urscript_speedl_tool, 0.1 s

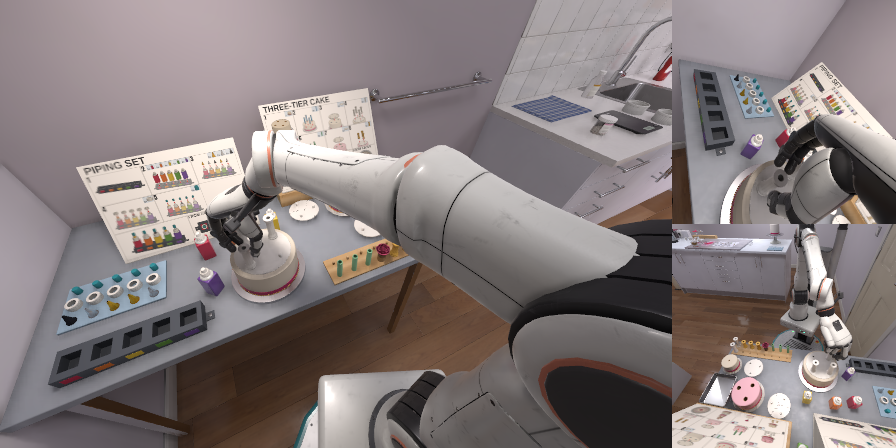R -220 478 389, 1 100 -3, -90 2 43, 37, tips 21 38 176, 34 97 178, 9 96 178, -15 60 81, -32 59 74. Base. Camera 1459, 0 72 70, 100 0 0

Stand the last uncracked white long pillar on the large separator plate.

speedl(in_tool([0.000, 0.000, 0.000, 0.00, 0.00, 0.00]), a=5)
rq_move(173)
set_thumb([0.000, 0.000, 0.000])
set_index([0.000, 0.000, 0.000])
set_middle([0.000, 0.000, 0.000])
set_ring([0.006, -0.012, 0.004])
set_little([-0.001, -0.002, 0.017])
set_base([0.000, 0.000, 0.00])
